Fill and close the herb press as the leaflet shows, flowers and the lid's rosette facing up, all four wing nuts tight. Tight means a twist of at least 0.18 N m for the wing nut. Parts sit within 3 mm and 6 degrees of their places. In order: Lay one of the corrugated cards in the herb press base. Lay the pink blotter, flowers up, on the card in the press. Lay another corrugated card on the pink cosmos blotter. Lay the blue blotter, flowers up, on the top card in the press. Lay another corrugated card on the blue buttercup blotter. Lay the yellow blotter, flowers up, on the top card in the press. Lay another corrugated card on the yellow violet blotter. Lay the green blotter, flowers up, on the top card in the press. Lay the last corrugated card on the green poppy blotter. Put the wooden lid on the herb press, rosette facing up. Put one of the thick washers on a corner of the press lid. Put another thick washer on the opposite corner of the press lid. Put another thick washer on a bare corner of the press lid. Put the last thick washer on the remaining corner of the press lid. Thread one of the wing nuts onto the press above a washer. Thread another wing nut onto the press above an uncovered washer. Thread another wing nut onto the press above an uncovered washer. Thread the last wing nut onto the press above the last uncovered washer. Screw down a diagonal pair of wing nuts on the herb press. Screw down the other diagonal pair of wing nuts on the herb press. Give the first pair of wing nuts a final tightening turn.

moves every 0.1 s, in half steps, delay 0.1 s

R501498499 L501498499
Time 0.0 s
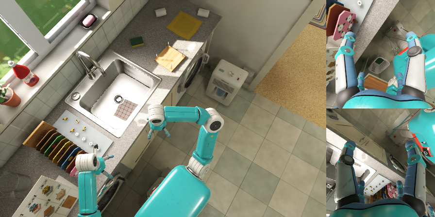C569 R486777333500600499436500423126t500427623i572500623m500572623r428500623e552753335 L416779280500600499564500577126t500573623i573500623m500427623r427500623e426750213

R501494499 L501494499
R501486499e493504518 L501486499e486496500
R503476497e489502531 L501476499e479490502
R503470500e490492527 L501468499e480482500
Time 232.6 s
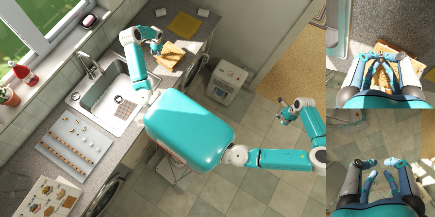C569 R662801353500600500599500488026t500480623i520500623m500520623r480500623e654726284 L477833487500600500444500583015t500515622i514500623m500487623r486500622e450731440

L500506500i478503487r520503488
L500506500i478503487r520503488
L500508500i478503487r520503488e513502504
L498508500i478503487r520503488e515500503
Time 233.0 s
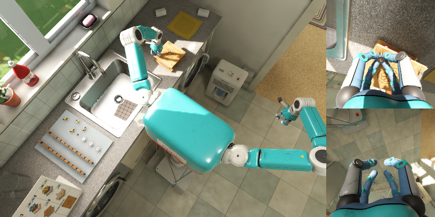C569 R662801353500600500599500488026t500480623i520500623m500520623r480500623e654726284 L477835487500600500444500583015t500515622i514500623m500487623r486500622e451732441

L498506500i478503487r520503488e515500503
L500504498i478503487r520503488e511500502
L498496498t500483490i476503484m500523485r523503485e496500499
Li476503484r523503485
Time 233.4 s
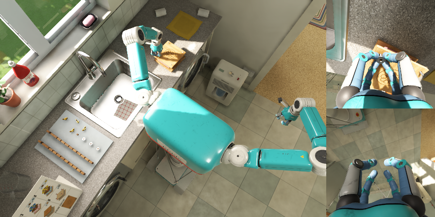C569 R662801353500600500599500488026t500480623i520500623m500520623r480500623e654726284 L477837487500600500444500583015t500515622i514500623m500487623r486500622e454732441

Li476503484r523503485
L500498498i476503485r523503486
Li476503485r523503486
Li476503485r523503486
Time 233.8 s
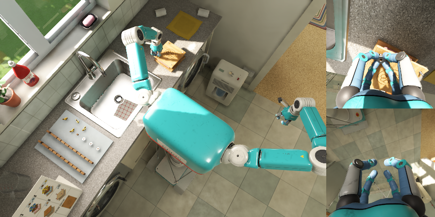C569 R662801353499600500599500488026t500480623i520500623m500520623r480500623e654726284 L477836487500600500444500583015t500515622i514500623m500487623r486500622e453732441

Lt500485492i479503487m500520488r520503488
L498500500i479503487r520503488
L496500499i479503487r520503488
Lt500484491i477503486m500522486r521503487
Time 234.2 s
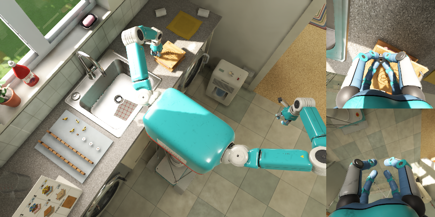C569 R662801353500600500599500488026t500480623i520500623m500520623r480500623e654726284 L477837487500600500444500583015t500515622i514500623m500487623r486500622e453732441

L497500496t500482489i475503483m500525483r524503484
L499500494t500480488i472503481m500527481r527503482
L501500494t500479487i471503480m500528480r528503481
L502500498i471503480r528503481
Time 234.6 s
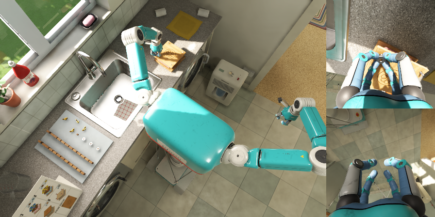C569 R662801353500600500599500488026t500480623i520500623m500520623r480500623e654726284 L476837487500600500444500583014t500515622i514500623m500487622r486500622e453732441

L504500499i471503479r528503480
L504500501i471503480r527503481
L501500504i471503480r527503481e511500502
L499500504i471503480r527503481e509500502
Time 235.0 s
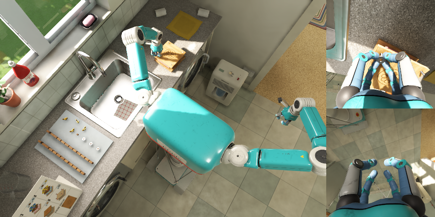C569 R662801353500600500599500488026t500480623i520500623m500520623r480500623e654726284 L477837487500600500444500583014t500515622i514500623m500487622r486500622e453732441

L497500505i471503480r527503481e504502501
L494500501i471503480r527503481e500502500
Li471503480r528503481e498502500
L497500496i471503480r528503481
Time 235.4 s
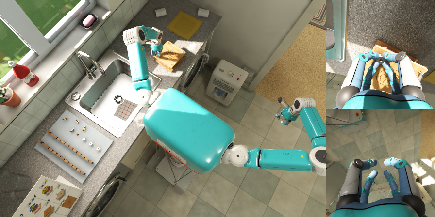C569 R662801353499600500599500488026t500480623i520500623m500520623r480500623e654726284 L477837488500600500444500583014t500515622i513500623m500487622r486500622e454732441

L499500494i471503480r528503481
Li471503480r528503481
Li471503479r528503480
Li471503479r528503480
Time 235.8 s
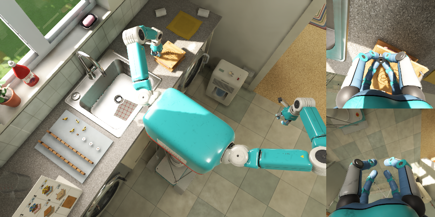C569 R662801353500600500599500488026t500480623i520500623m500520623r480500623e654726284 L477837487500600500444500583014t500515622i513500623m500487622r486500622e454732441

Li471503479r527503480
L498500498i471503480r527503481
L496500501t500479486i471503480r527503481
L494502501i471503479r527503481
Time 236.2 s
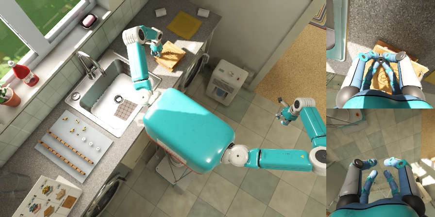C569 R662801353499600500599500488026t500480623i520500623m500520623r480500623e654726284 L477837487500600500444500583014t500515622i514500623m500487622r486500622e454732441

L493502497i471503480r527503481
L493500495t500480487i471503480r527503481
L495500493i471503480r527503481
L501498494t500484490i476503485m500523485r522503486
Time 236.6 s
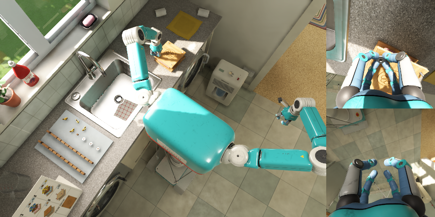C569 R662801353499600500599500488026t500480623i520500623m500520623r480500623e654726284 L476837487500600500444500583014t500514622i514500623m500487622r486500622e453732441

L502498491t500484491i478504486m500521487r521503487
L505498493t500482489i475503484m500524484r524503485
L507498496t500480487i472503481m500527481r526503482
L508498500t500479487i471503480m500528480r528503481
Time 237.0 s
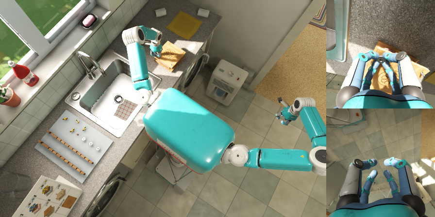C569 R662801353500600500599500488026t500480623i520500623m500520623r480500623e654726284 L476837486499600500444500583014t500515622i514500623m500487622r486500622e454732441

L507496503i471503479r527503481
L505496505i471503479r527503481
L504496507i471503479r527503481
L502496508i471503479r527503481
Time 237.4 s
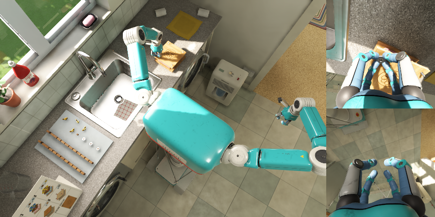C569 R662801353500600500599500488026t500480623i520500623m500520623r480500623e654726284 L477837487499600499444500583014t500515622i514500623m500487622r486500622e455732441

L497496507i471503479r527503481e506500501
L495496503i471503479r527503481e504498499
L494496499t500483490i476504485m500523486r522504487e500496498
L495498497t500485491i479504487m500520488r519504488
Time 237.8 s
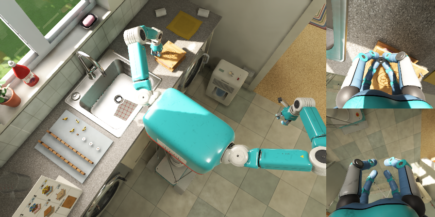C569 R662801353499600500599500488026t500480623i520500623m500520623r480500623e654726284 L477837488500600500444500583014t500515622i514500623m500487622r486500622e455732441

L497498495i479504487r520504488
L501498494i479504487r520504488
Li479504487r520504488
Li479504487r520504488
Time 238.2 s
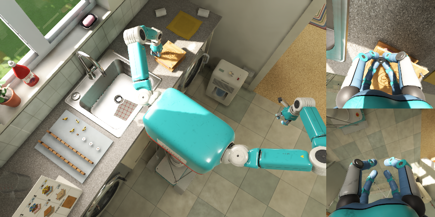C569 R662801353500600500599500488026t500480623i520500623m500520623r480500623e654726284 L476837487500600500444500583015t500515622i514500623m500487623r486500622e455732441

Li479504487r520504488
Li479504487r520504488
L500498498i479504487r520504488
L500500498i479504487r520504488
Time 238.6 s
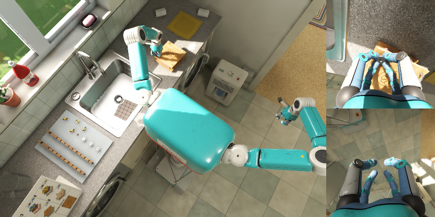C569 R662801353500600500599500488026t500480623i520500623m500520623r480500623e654726284 L477837487500600500444500583015t500515622i514500623m500487623r486500622e455732441

L498502498i479504487r520504488
L498502500i479504487r520504488
L500502500i479504487r520504488
L500502498i479504487r520504488
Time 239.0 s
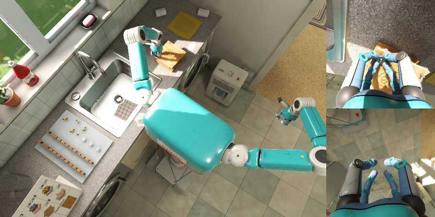C569 R662801353500600500599500488026t500480623i520500623m500520623r480500623e654726284 L477838487500600500444500583015t500515622i514500623m500487623r486500622e456732441

Li479504487r520504488e506500501
L498502498t500483490i476504485m500523485r523504486
L498504498t500481488i473503482m500526482r525503483
L500498500t500479487i471503480m500528480r528503481
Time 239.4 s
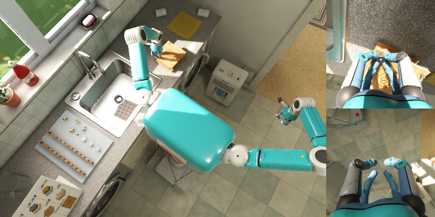C569 R662801353499600500599500488026t500480623i520500623m500520623r480500623e654726284 L477838487500600500444500583015t500515622i514500623m500487623r486500622e456732442

Li471503480r528503481
L498498498i471503480r528503481
Li471503480r527503481
Li471503480r527503481
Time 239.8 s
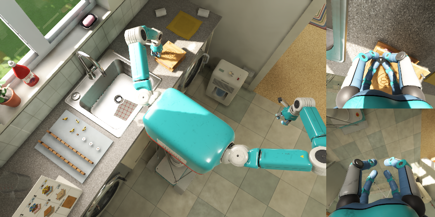C569 R662801353499600500599500488026t500480623i520500623m500520623r480500623e654726284 L477838487500600500444500583014t500515622i513500623m500487622r486500622e456732442

Li471503480r527503481
Lt500481488i474502482m500526482r525502483
Lt500491496i487502494m500513494r512502494
L500496498t500501500i500500501m500499500r500500501
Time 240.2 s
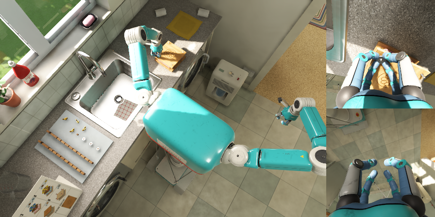C569 R662801353500600500599500488026t500480623i520500623m500520623r480500623e654726284 L477838487500600500444500583014t500515622i513500623m500487622r486500622e456732441

Lt500502500i502500500m500498500r498500500e490504500
L500494498t500503500i503500500m500497500r498500500
L498482500t500503499i504500499m500497499r497500499
L500462500t500505500i507500500m500494500r495500500
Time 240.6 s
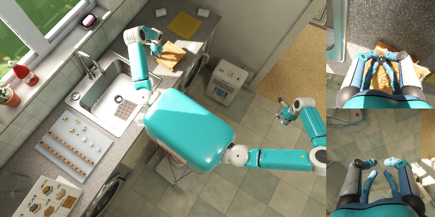C569 R662801353499600500599500488026t500480623i520500623m500520623r480500623e654726284 L477838487500600500444500583020t500518623i516500623m500485623r483500623e455732441

L499432504502504500500t500503500i506500500m500494500
L496404511500508500500t500502501i504500500e464466474
L496388519500512500500e454476474
L495382527500518500500e463482479
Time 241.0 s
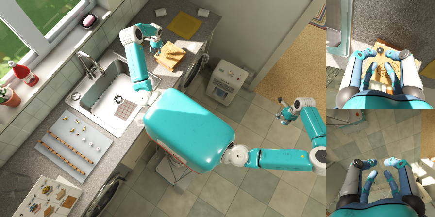C569 R662801353499600500599501488026t500480623i520500623m500520623r480500623e654726284 L477824489500600500447500585029t500522622i522500623m500479623r479500623e450726437

L494380513500522500500
L496380489500524500500
L495386462500524500500
L492392440500522500500
